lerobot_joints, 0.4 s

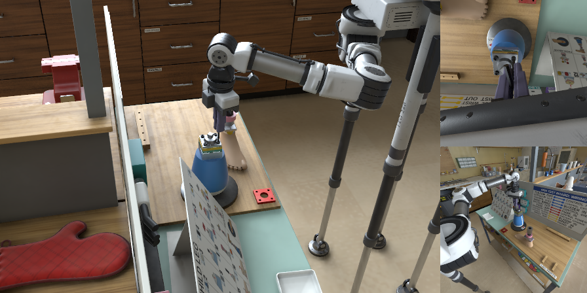R joints -72 100 79 95 -101 -100 140, 718 207 1062, 1 -1 -100, -26 97 -1, 4. Torso joints 667. Base. Camera 989 1281 1865, -20 -76 -62, -97 23 3
{"j1.pos": -72.1, "j2.pos": 99.7, "j3.pos": 78.6, "j4.pos": 95.0, "j5.pos": -101.3, "j6.pos": -99.8, "j7.pos": 140.0, "grip.pos": 4, "t1.pos": 666.6, "forward.pos": 0.0, "left.pos": 0.0, "turn_left.pos": 0.0}

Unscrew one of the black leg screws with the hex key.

{"j1.pos": -72.2, "j2.pos": 99.6, "j3.pos": 79.2, "j4.pos": 95.3, "j5.pos": -101.1, "j6.pos": -99.1, "j7.pos": 133.9, "grip.pos": 0, "t1.pos": 666.5, "forward.pos": -0.1, "left.pos": 0.1, "turn_left.pos": 0.0}
